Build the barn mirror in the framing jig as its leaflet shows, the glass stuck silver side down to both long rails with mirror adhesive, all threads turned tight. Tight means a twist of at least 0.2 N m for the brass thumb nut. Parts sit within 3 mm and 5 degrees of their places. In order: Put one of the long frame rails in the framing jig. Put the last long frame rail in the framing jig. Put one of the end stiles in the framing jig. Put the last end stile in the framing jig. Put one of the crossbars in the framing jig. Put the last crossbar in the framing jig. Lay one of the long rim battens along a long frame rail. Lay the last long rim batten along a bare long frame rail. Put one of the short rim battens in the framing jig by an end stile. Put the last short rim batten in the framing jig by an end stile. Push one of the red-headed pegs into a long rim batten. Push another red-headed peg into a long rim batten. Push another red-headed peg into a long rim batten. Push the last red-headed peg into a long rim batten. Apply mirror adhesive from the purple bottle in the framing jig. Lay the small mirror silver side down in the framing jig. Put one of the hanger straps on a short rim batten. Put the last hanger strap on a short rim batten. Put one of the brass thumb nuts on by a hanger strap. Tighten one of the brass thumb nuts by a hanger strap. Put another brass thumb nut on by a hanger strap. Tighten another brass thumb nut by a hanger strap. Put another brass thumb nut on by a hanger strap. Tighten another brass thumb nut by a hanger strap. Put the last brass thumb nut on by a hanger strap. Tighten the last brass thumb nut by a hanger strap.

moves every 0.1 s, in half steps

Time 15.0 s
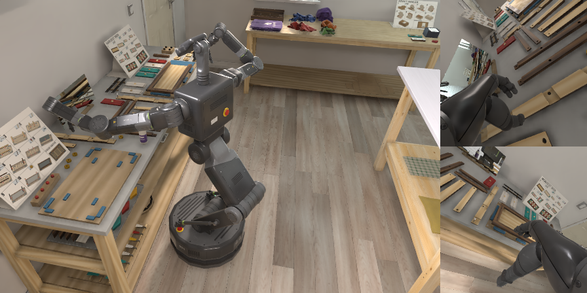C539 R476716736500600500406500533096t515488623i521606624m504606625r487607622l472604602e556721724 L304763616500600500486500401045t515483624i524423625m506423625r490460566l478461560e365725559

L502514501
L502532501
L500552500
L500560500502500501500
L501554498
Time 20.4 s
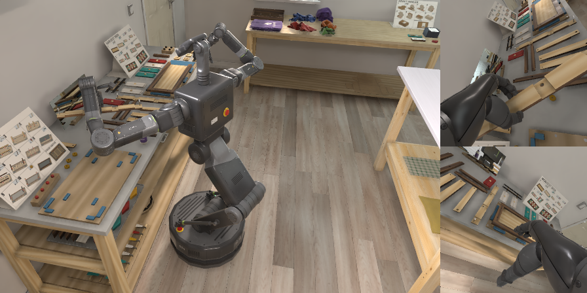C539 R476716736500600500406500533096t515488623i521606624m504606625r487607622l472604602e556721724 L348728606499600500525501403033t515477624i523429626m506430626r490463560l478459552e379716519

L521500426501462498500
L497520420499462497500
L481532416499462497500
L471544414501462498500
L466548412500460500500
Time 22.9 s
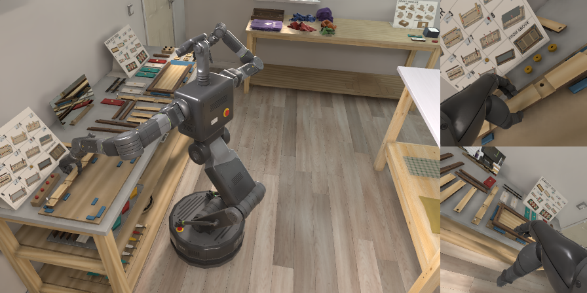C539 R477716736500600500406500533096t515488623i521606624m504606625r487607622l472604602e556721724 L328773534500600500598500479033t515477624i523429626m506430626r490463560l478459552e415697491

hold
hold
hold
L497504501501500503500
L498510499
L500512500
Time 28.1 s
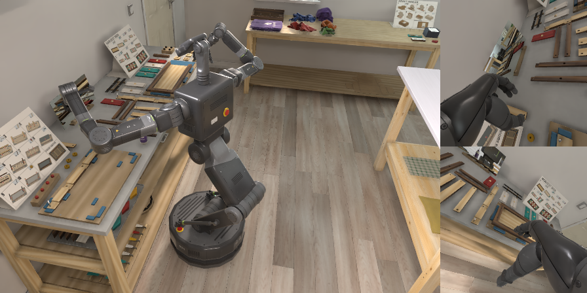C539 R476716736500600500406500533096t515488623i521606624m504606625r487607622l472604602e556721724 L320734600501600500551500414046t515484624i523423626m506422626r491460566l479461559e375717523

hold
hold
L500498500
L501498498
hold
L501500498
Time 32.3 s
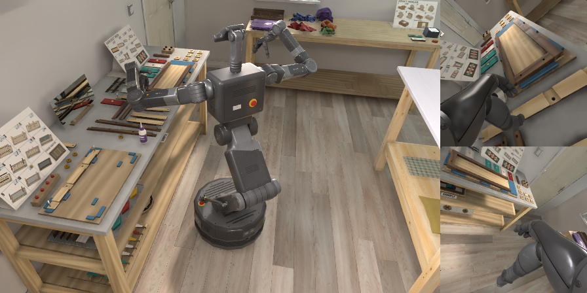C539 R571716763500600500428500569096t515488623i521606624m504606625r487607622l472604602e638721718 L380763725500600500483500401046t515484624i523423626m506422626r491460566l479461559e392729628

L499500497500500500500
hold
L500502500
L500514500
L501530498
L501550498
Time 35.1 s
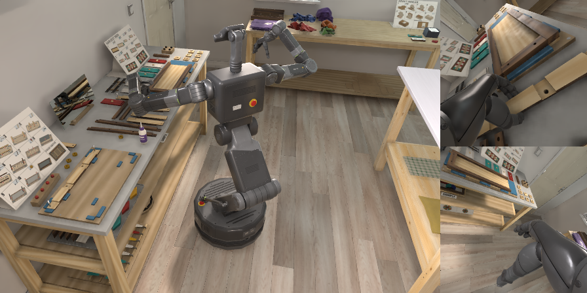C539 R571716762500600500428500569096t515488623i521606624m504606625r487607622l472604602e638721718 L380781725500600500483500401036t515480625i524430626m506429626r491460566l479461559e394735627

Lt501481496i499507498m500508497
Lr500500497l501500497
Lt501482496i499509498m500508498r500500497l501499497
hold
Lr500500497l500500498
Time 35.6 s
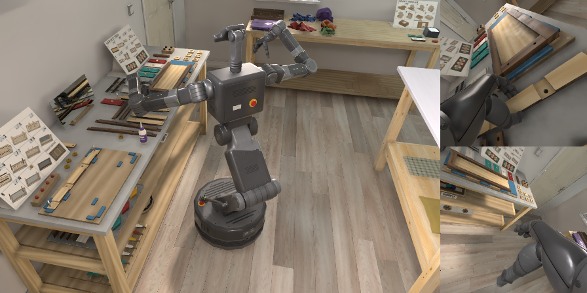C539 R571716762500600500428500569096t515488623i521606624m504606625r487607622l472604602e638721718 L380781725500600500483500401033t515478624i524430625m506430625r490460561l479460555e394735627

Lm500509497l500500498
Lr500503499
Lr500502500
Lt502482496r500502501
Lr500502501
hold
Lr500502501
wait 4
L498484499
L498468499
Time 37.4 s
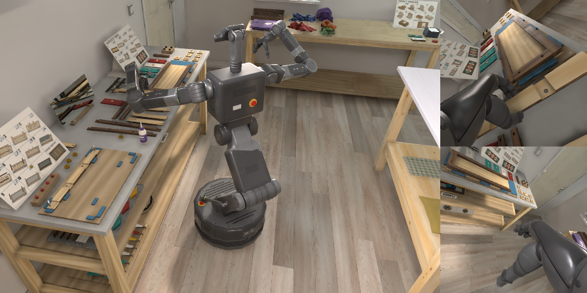C539 R571716763500600500428500569096t515488623i521606624m504606625r487607622l472604602e638721718 L379766724500600500484500401033t515478624i524430625m507430625r491465561l479460553e392729626

L476422456500482500500
L469422444498476499500
L466424436498474499500
L466424431500472500500
L466424431501472498500e500464447
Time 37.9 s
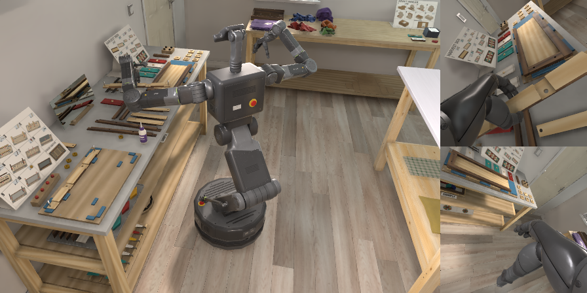C539 R571716762500600500428500569096t515488623i521606624m504606625r487607622l472604602e638721718 L371744708500600500506500400033t515478624i524430625m507430625r491465561l479460553e391721614

L465426433501474498500e502464453
L463426432498474499500
L465426433498472499500
L466428436500472500500
L473442448500478500500
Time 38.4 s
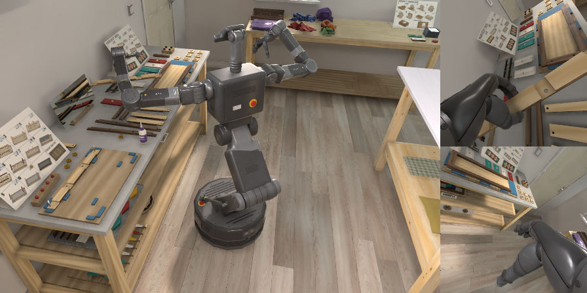C539 R571716762500600500428500569096t515488623i521606624m504606625r487607622l472604602e638721718 L363727692501600500529500404033t515478624i524430625m507430625r491465561l479460553e392713604

L480456462500486500500
L489476482497492501500
hold
hold
hold
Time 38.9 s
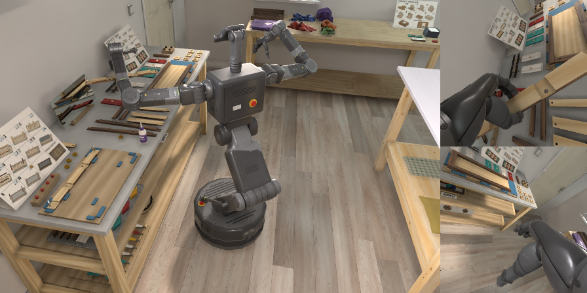C539 R571716762500600500428500569096t515488623i521606624m504606625r487607622l472604602e638721718 L359719685500600500538500407033t515478624i524430625m507430625r491465561l479460553e392712603

hold
hold
hold
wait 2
B497501504
B488503515
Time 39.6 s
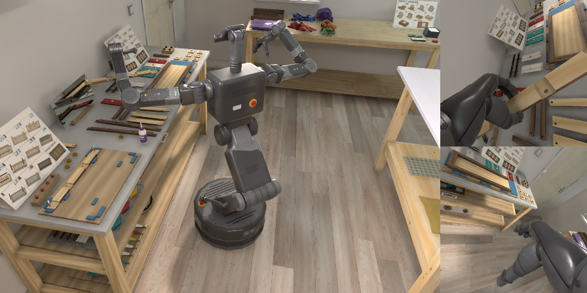C539 R570717763500600500428500569096t515488623i521606624m504606625r487607622l472604602e638721718 L359719684500600499538499408033t515478624i524430625m507430625r491465561l479460553e392712602

L501498498 B476505531
B464508547
B454510559
B447511566
B444511570
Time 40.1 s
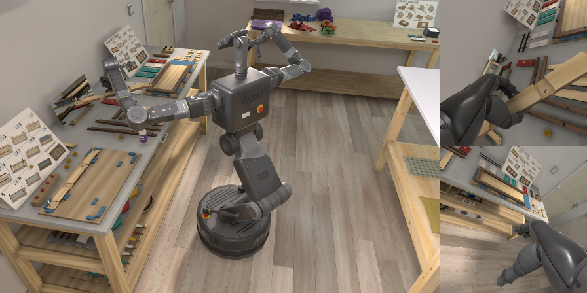C539 R555716749500600500417500555096t515488623i521606624m504606625r487607622l472604602e629721718 L360719636500600500554500416033t515478624i524430625m507430625r491465561l479460553e408712560

B444510571
B448510567
B456509557
L500498509500500500500 B465507545
B476505530
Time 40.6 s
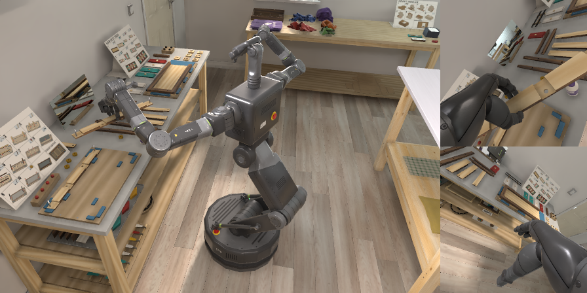C539 R540716728500600500406500534096t515488623i521606624m504606625r487607622l472604602e619721716 L377719572500600501572500431033t515478624i524430625m507430625r491465561l479460553e438712513

L496500509 B489502514
hold
hold
hold
hold
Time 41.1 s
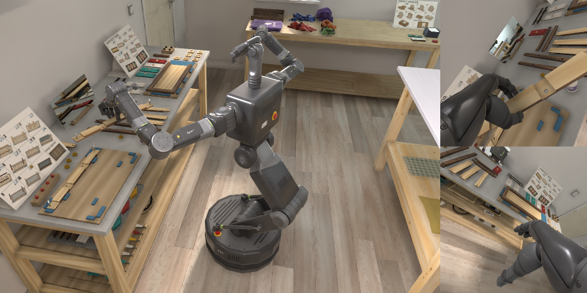C539 R538717728500600500406500533096t515488623i521606624m504606625r487607622l472604602e618720716 L377719571501600500573500432033t515478624i524430625m507430625r491465561l479460553e442712508

hold
hold
hold
hold
L499516484500494500500
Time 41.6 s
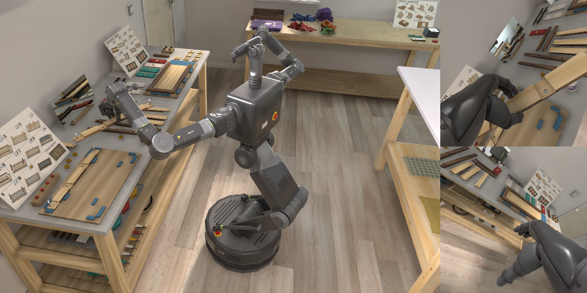C539 R539716728500600500406500533096t515488623i521606624m504606625r487607622l472604602e618721716 L378719570500600500573500432033t515478624i524430625m507430625r491465561l479460553e442712508

L498536462500486500500
L497558439500478500500
L497572426500472500500
L496576419500470500500
L495578416500470500500
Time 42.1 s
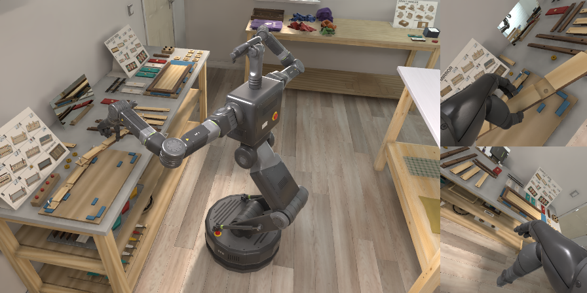C539 R539716727500600500406500533096t515488623i521606624m504606625r487607622l472604602e618721716 L377737552500600500587500450033t515478624i524430625m507430625r491465561l479460553e455710495

L494578418500470500500
L495578421500470500500
L495580421500470500500
L495580425500472500500
L494584436498476499500
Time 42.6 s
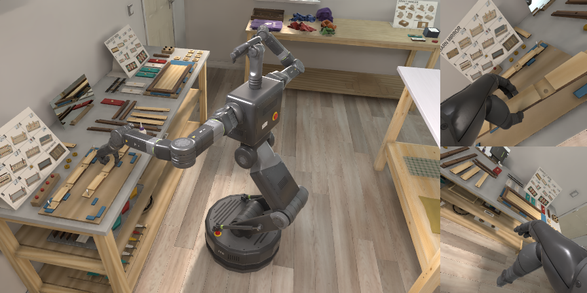C539 R539716727500600500406500533096t515488623i521606624m504606625r487607622l472604602e618721716 L376756532501600501596500472033t515478624i524430625m507430625r491465561l479460553e467703487

L495584454499482502500
L496572474499490502500
L500550491
L500526500
hold
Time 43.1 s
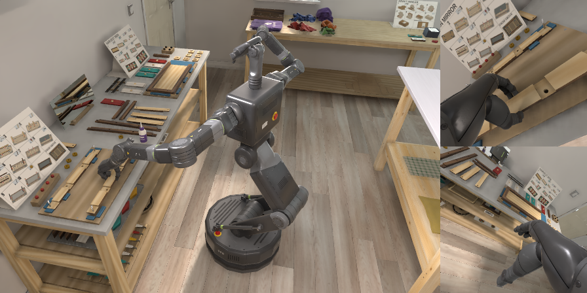C539 R539716727500600500406500533096t515488623i521606624m504606625r487607622l472604602e618721716 L375773525500600500598500481033t515478624i524430625m507430625r491465561l479460553e466703487

hold
hold
hold
L500504500496498498500
L500512500495498497500
L500512500
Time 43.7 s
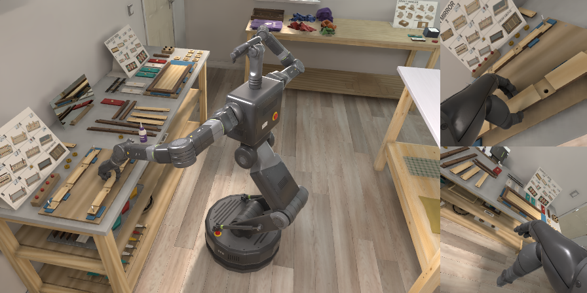C539 R539716727500600500406500533096t515488623i521606624m504606625r487607622l472604602e618721716 L375774525501600498598499481033t515478624i524430625m507430625r491465561l479460553e466703487

L499508502497500501500
L500504504497500501500
L501502507
L500502504
L499504502503500499500
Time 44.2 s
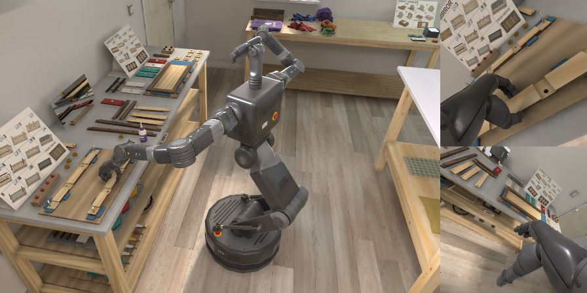C539 R539716727500600500406500533096t515488623i521606624m504606625r487607622l472604602e618721716 L375776525501600497598499481033t515478624i524430625m507430625r491465561l479460553e465704488

L499508502
L499510502
L500506500
hold
hold
L499500502
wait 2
Lt501491498i499504499m500504498
Lt500501500i500501500m500501500
Li500499500m500499500
Lt500501500i500498500m500498500
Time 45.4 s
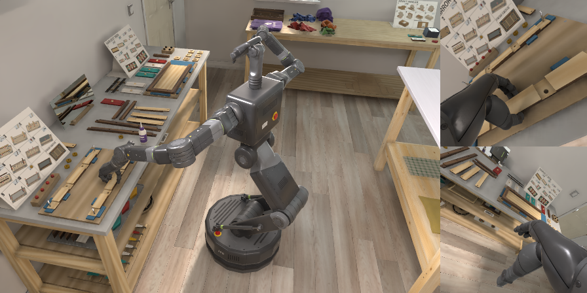C539 R539716727500600500406500533096t515488623i521606624m504606625r487607622l472604602e618721716 L375778525501600498598499481037t515480624i524429625m507428625r491465561l479460553e465704488

Lt500501500i500498500m500498500
Lt500502500i500497500m500497500
Lt500504500i500495500m500495500r500499501l500500502
Lt500503500r500497503l500500503
Ll500501503
Ll500500502
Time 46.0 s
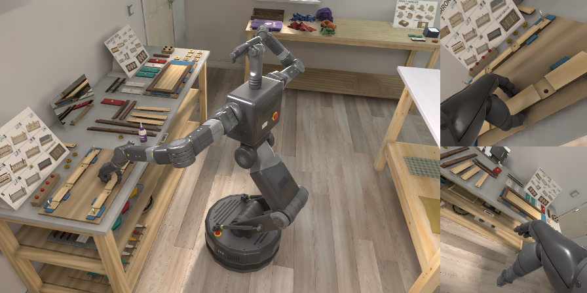C539 R539716727500600500406500533096t515488623i521606624m504606625r487607622l472604602e618721716 L375778525501600498598499481046t515484624i524423625m507423625r491462564l479461556e465704488

Lr500499501l500500502
L499498502r500499501l500500502
Lr500499501
Lr500499501l500500502
L499490502
L499478502r499499501
L500460504502502501500e512500492
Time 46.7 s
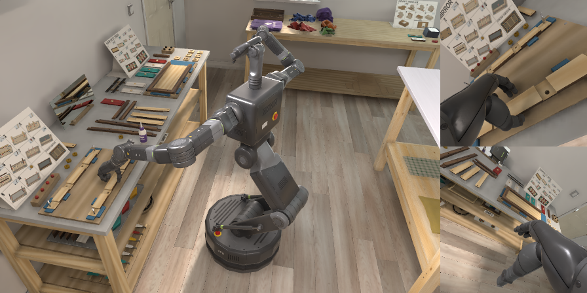C539 R539716727500600500406500533096t515488623i521606624m504606625r487607622l472604602e618721716 L375775525501600498598499481046t515484624i524423625m507423625r490460566l479461560e465703488

L501440507r500499500
L501426518500506500500
L504422535498510499500
L505424557500516500500
L508432578501522498500
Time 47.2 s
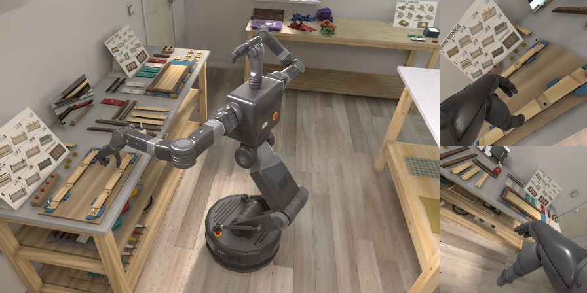C539 R539716727500600500406500533096t515488623i521606624m504606625r487607622l472604602e618721716 L376756534500600499596499472046t515484624i524423625m507423625r490460566l479461560e467703487

L509434590501528498500
L509436595500530500500
L509436595500528500500
L511438595500528500500
L509438595501528498500
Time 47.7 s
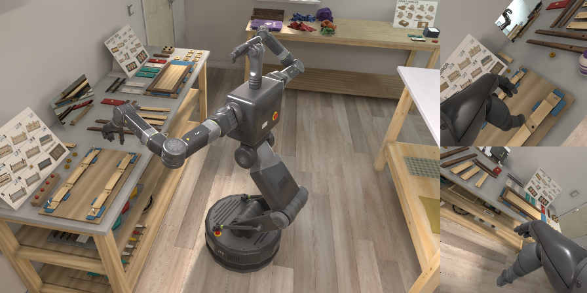C539 R539716727500600500406500533096t515488623i521606624m504606625r487607622l472604602e618721716 L379739558500600499586499448046t515484624i524423625m507423625r490460566l479461560e456709493

L509436596501530498500
L509436595500530500500
L510438593500528500500
L511444595500528500500
L511450600500530500500e445496581
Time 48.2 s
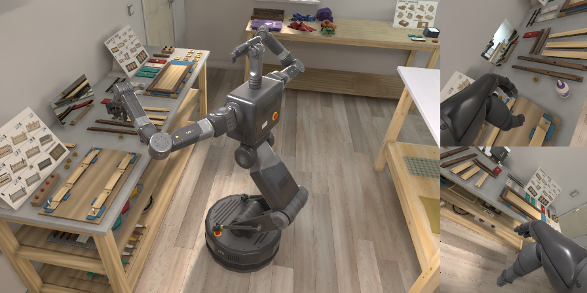C539 R539716728500600500406500533096t515488623i521606624m504606625r487607622l472604602e618721716 L382724584500600499569499427046t515484624i524423625m507423625r490460566l479461560e440714511

L512462607502532501500
L513474610502532501500
L514494608500532500500
L513510610500534500500
L512526607500534500500
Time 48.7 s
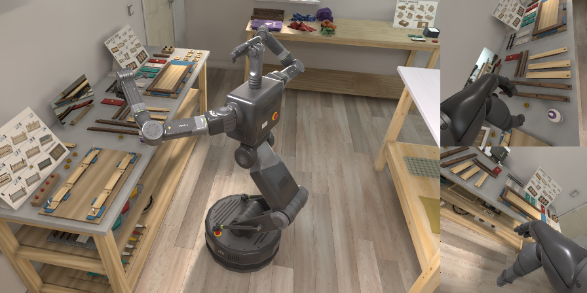C539 R539716728500600500406500533096t515488623i521606624m504606625r487607622l472604602e618721716 L386720610500600499547499412046t515484624i524423625m507423625r490460566l479461560e429714533

L512538603503532499500
L512548598503530499500
L511552595502530501500
L511554595502530501500e493514572
L512554594502528501500
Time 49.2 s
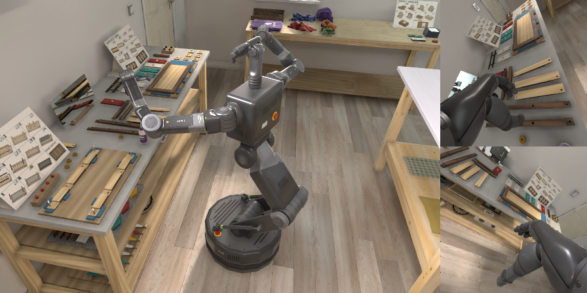C539 R539716728500600500406500533096t515488623i521606624m504606625r487607622l472604602e618721716 L389735639501600499517499401046t515484624i524423625m507423625r490460566l479461560e426718553

L513554596502528501500
L511554595500530500500
L511554595500530500500
L512552594502530501500
L512558585502526501500
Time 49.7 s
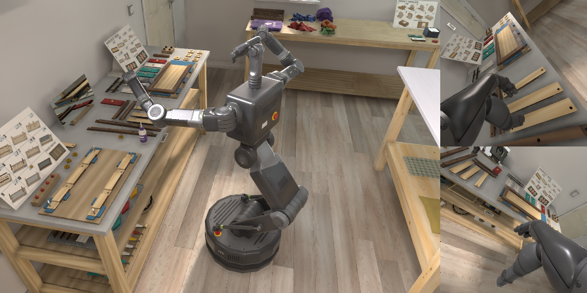C539 R539716728500600500406500533096t515488623i521606624m504606625r487607622l472604602e618721716 L392749665501600499489499401046t515484624i524423625m507423625r490460566l479461560e429721578

L511566571502522501500
L507566547502516501500
L503554523
L499534506501502503500
L499514497
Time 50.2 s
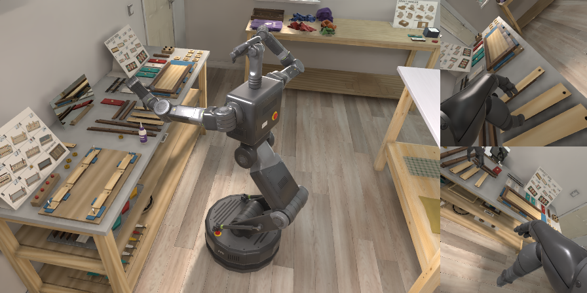C539 R539716728500600500406500533096t515488623i521606624m504606625r487607622l472604602e618720716 L393763674500600500480500402046t515484624i524423625m507423625r490460566l479461560e435723593

hold
hold
hold
hold
hold
L501496494
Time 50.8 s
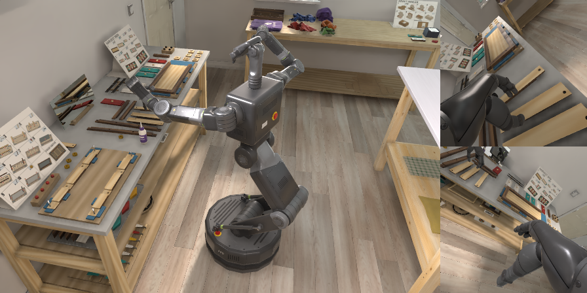C539 R539716728500600500406500533096t515488623i521606624m504606625r487607622l472604602e618721716 L393763674500600500480500402046t515484624i524423625m507423625r490460566l479461560e435723593

hold
hold
hold
L502514496
L500532496
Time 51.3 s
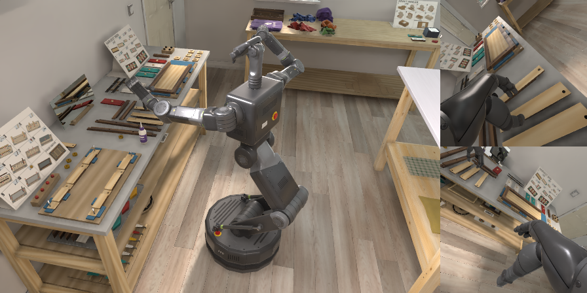C539 R539716728500600500406500533096t515488623i521606624m504606625r487607622l472604602e618720716 L393764674500600500480500402046t515484624i524423625m507423625r490460566l479461560e434724592

L500552496
L501558498
L502556496500498500500
L500540496
L499526497
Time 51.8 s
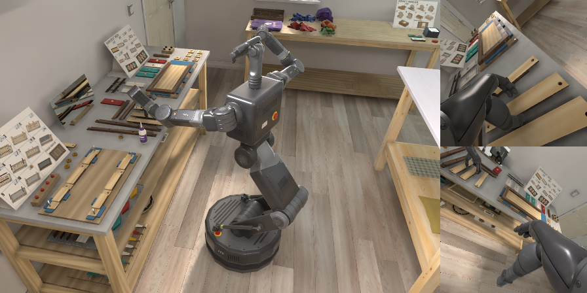C539 R539717728500600500406500533096t515488623i521606624m504606625r487607622l472604602e618721716 L393778673500600499481500402046t515484624i524423625m507423625r490460566l479461560e436731592

L501516498
L501508498
hold
hold
hold
Lt500495500i500505500m499505500
